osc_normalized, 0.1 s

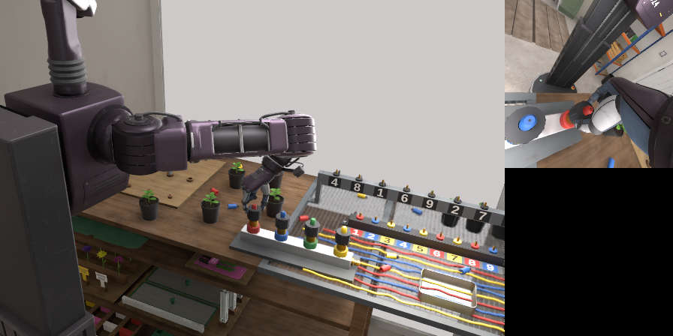R 430 -199 117, -1 0 -100, -84 54 1, 20, tips 14 17 105, 13 60 105, 5 38 53, -8 36 47, -18 35 43. Base. Camera -470 -746 773, 76 47 -45, 55 -84 5

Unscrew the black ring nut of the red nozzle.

[-0.001, -0.002, 0.000, 0.000, 0.000, 0.000, 0.89, 0.000, 0.000, 0.000, 0.000, 0.000, 0.000, 0.000, 0.000, 0.000, 0.000, 0.000, 0.000, 0.000, 0.000, 0.000, 0.000, 0.000, 0.000]
